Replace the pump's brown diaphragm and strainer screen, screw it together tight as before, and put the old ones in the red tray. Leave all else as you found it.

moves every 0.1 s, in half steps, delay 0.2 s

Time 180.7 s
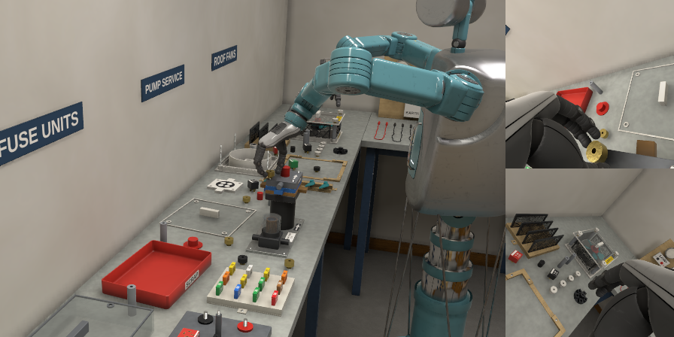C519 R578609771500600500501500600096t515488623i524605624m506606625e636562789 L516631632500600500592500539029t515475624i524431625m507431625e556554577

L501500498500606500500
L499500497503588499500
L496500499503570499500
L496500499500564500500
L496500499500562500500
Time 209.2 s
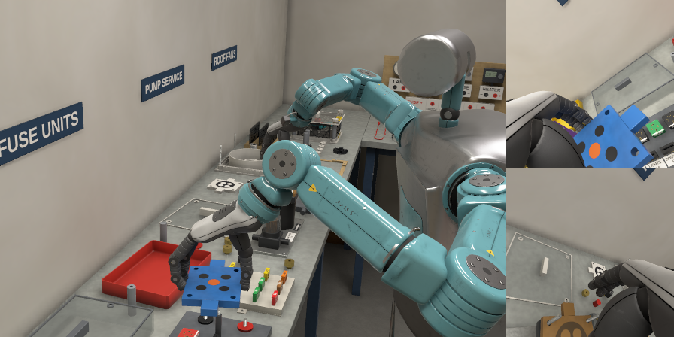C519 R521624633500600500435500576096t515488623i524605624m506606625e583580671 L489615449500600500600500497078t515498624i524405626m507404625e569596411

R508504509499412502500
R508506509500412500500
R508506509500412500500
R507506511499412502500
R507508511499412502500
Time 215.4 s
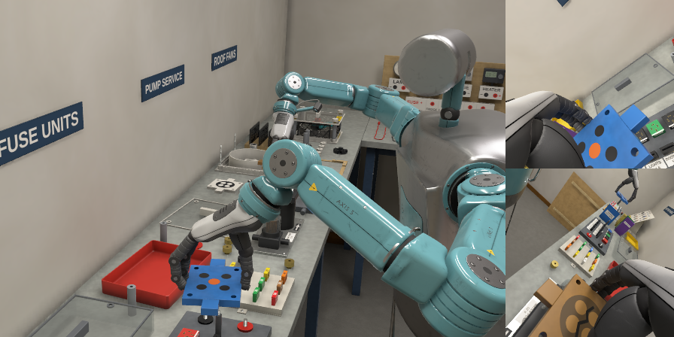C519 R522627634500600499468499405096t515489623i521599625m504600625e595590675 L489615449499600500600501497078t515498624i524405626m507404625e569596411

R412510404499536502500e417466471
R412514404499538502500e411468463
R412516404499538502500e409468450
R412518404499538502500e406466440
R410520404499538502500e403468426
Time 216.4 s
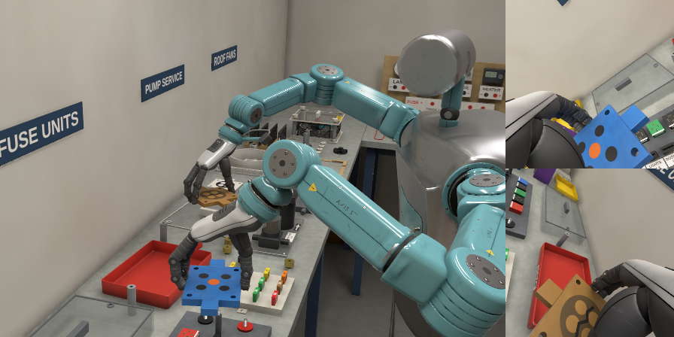C519 R477634585500600500417500445096t515489623i521599625m504600625e549574648 L489615449499600500600500497078t515498624i524405626m507404625e569596411

R415540409501534503500e438524367
R422546418501532503500e452536369
R432548432501528503500e467548381
R454548455501520503500e481546413
R475540474499512502500e492534449
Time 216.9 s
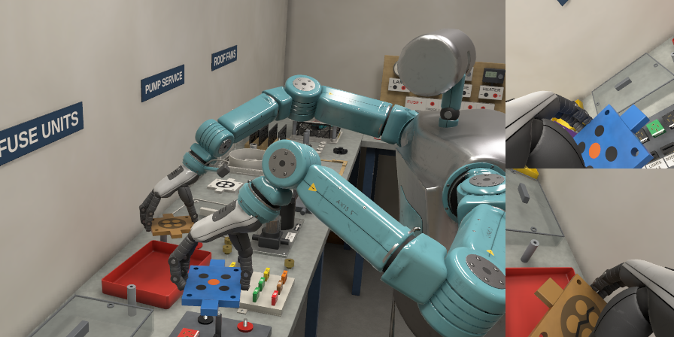C519 R456644561501600500404501473096t515488623i521599625m504599625e532579615 L489615449500600500600500497078t515498624i524405626m507404625e569596411

R488524492
hold
R499500502501500503500
hold
hold
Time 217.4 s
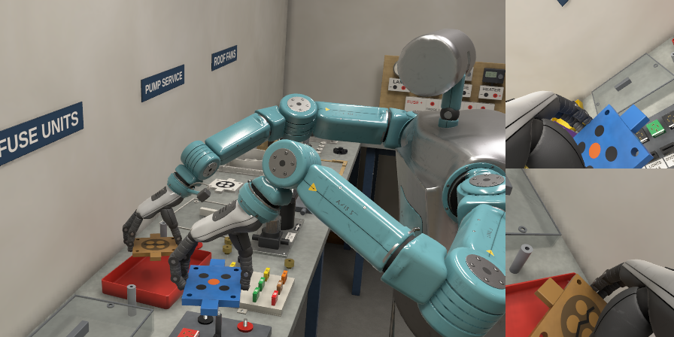C519 R449652554500600500401500483096t515489623i521599625m504599625e529587602 L489615449499600500600501497078t515498624i524405626m507404625e569596411

hold
hold
R497518501503500499500
R497540501
R496562501504500499500
R494572504504502499500
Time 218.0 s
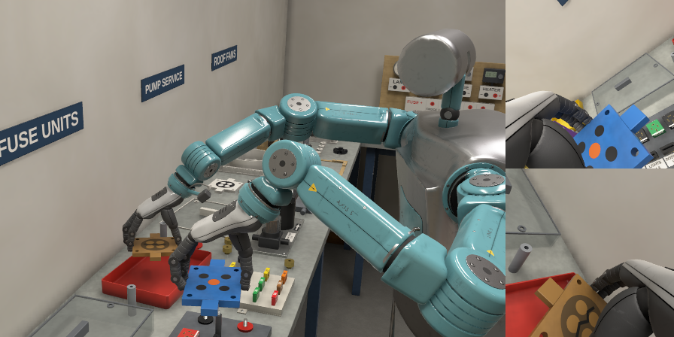C519 R449653554500600501401500483096t515489623i521599625m504599625e529587602 L489615449499600500600500497078t515498624i524405626m507404625e569596411

R497564501
R499550502502500501500
R500536500
R500528500t499518504i499488502m501494500
Rt500506502i500496501m500498500
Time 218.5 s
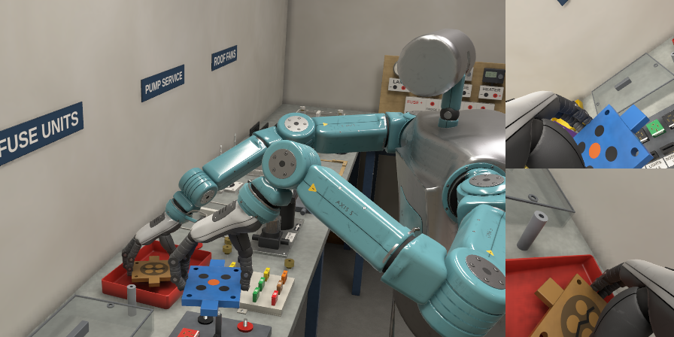C519 R448669555500600504401501484096t515489623i521599625m504599625e529598597 L489615449500600500600500497078t515498624i524405626m507404625e569596411

Rt500499500i500501500m500501500
Ri500501500m500502500
Rt500499500i500502500m500502500
Ri500502500m500503500
Rt500496498i500506499m500507500
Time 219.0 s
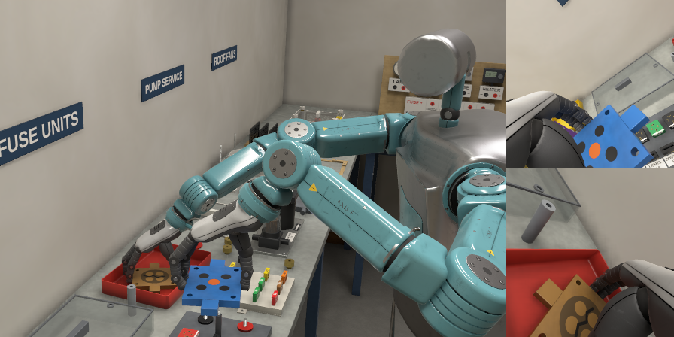C519 R448673554500600504401501483096t515486623i521600625m504600625e529601596 L489615449499600500600501497078t515498624i524405626m507404625e569596411

Ri500508497m500510498
Rt500499499i500505498m500509498
Rt500501500m500503499
Rt501501501m500499500
Rt502501500
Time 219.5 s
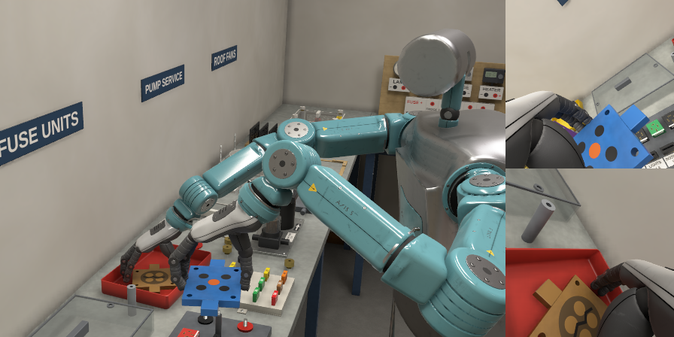C519 R448673555500600504401501483096t515483621i521608623m504610624e529601596 L489615449500600500600500497078t515498624i524405626m507404625e569596411

R500490500t500501500
R500474500e497476503
R500458500
R500450500
R500438500
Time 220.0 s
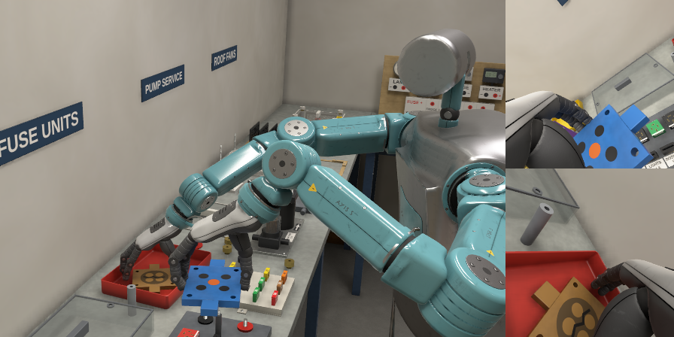C519 R448671555500600504401501483096t516485621i521609622m504610624e529599597 L489615449500600500600500497078t515498624i524405626m507404625e569596411

R500422500
R500408500
R500404500e504444508
R500414500
R500436500
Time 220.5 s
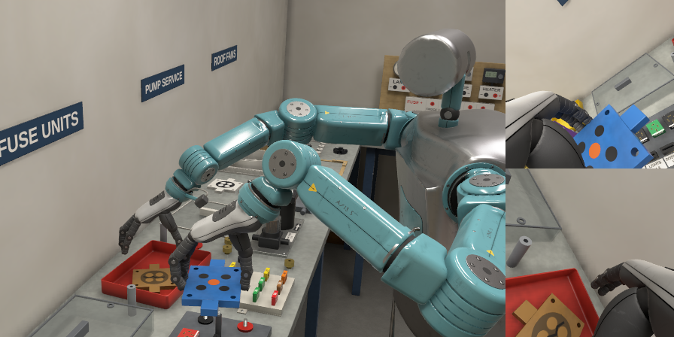C519 R448652555500600504401500483096t515485621i521609622m504610624e529588600 L489615449500600500600500497078t515498624i524405626m507404625e569596411

R500460500
hold
hold
hold
hold
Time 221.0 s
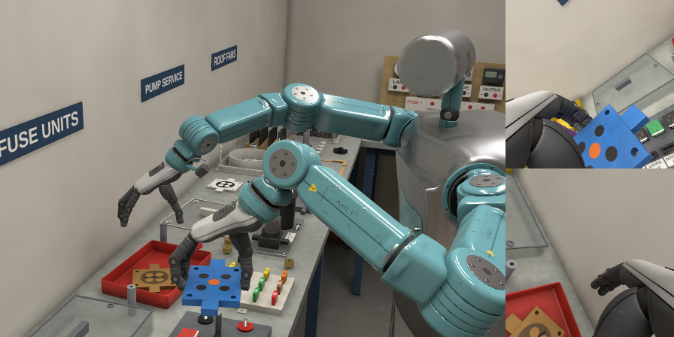C519 R448638554500600504401501483096t515485621i521609622m504610624e530580601 L489615449500600500600500497078t515498624i524405626m507404625e569596411

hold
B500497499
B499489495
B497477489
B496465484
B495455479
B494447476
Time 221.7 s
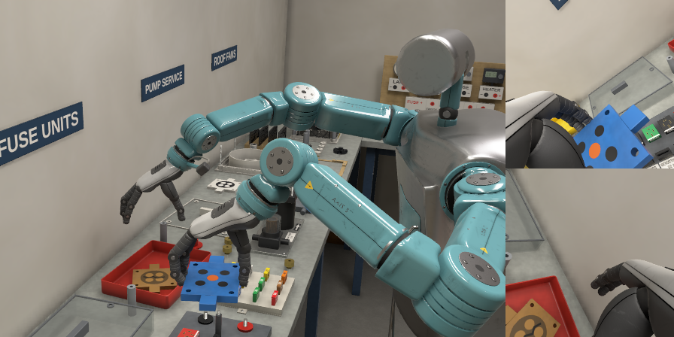C519 R449638561500600504401501485096t515485621i521609622m504610624e531580607 L488615456500600500600500495078t515498624i524405626m507404625e567596417

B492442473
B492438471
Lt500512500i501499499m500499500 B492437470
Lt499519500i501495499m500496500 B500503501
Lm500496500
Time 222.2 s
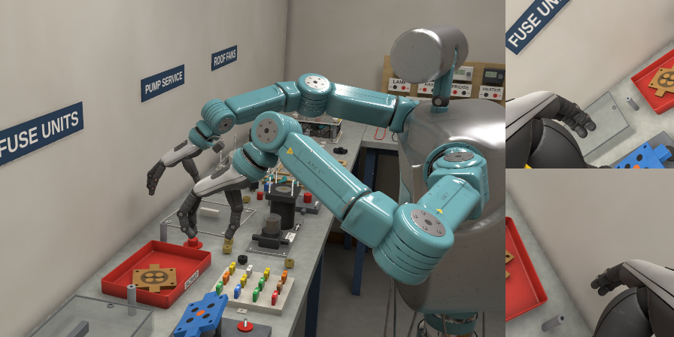C519 R457638608500600504400501495096t515485621i521609622m504610624e543580645 L486615499499600500599500486049t516478624i523414627m506414625e561596453

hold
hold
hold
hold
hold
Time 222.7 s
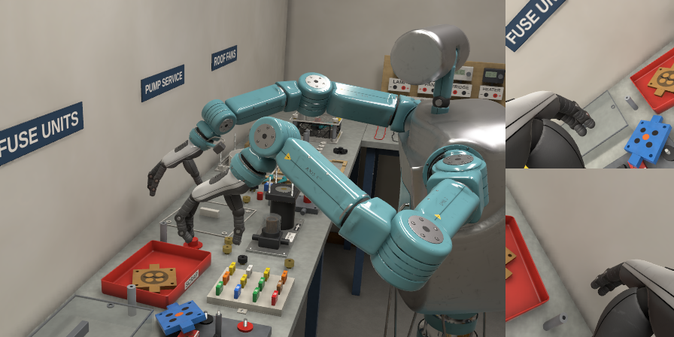C519 R456638602501600505400501493096t515485621i521609622m504610624e543580643 L485616494500600501599500487072t515497624i524410626m506410625e561596450

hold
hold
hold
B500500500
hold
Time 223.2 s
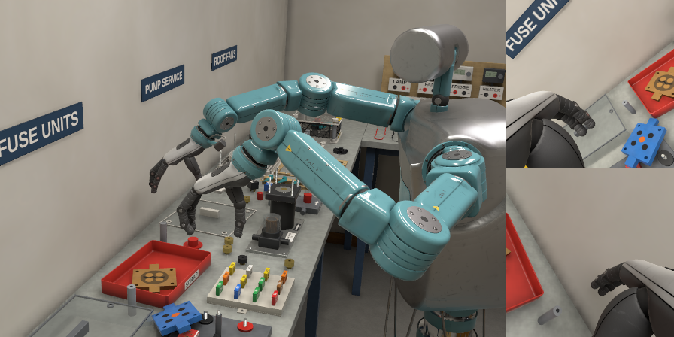C519 R457638607500600504400501494096t515485621i521609622m504610624e543580644 L486614498499600500599500486072t515497624i524410626m506410625e561596451

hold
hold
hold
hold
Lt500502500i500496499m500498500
